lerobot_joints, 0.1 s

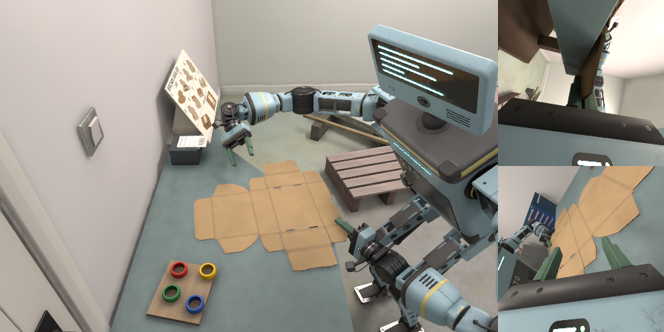R joints 112 51 -77 52 -30 86 -49, 627 -326 85, 5 93 -37, 73 -29 -62, 72. L joints 88 52 -93 125 -116 -12 -100, 407 12 6, 26 -97 0, 1 0 100, 2. Torso joints 305. Base. Camera 906 652 864, -23 -74 -63, -95 31 -2
{"right_j1.pos": 111.7, "right_j2.pos": 50.9, "right_j3.pos": -77.3, "right_j4.pos": 52.0, "right_j5.pos": -29.8, "right_j6.pos": 86.2, "right_j7.pos": -48.8, "right_grip.pos": 65, "left_j1.pos": 87.8, "left_j2.pos": 52.4, "left_j3.pos": -92.5, "left_j4.pos": 125.3, "left_j5.pos": -115.5, "left_j6.pos": -11.7, "left_j7.pos": -99.9, "left_grip.pos": 2, "t1.pos": 305.4, "forward.pos": 0.0, "left.pos": 0.0, "turn_left.pos": 0.0}

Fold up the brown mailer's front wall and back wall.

{"right_j1.pos": 110.2, "right_j2.pos": 51.1, "right_j3.pos": -78.1, "right_j4.pos": 51.9, "right_j5.pos": -24.7, "right_j6.pos": 85.2, "right_j7.pos": -43.1, "right_grip.pos": 65, "left_j1.pos": 87.4, "left_j2.pos": 52.8, "left_j3.pos": -90.8, "left_j4.pos": 126.4, "left_j5.pos": -114.4, "left_j6.pos": -10.3, "left_j7.pos": -100.4, "left_grip.pos": 0, "t1.pos": 306.3, "forward.pos": -0.1, "left.pos": 0.0, "turn_left.pos": 0.0}
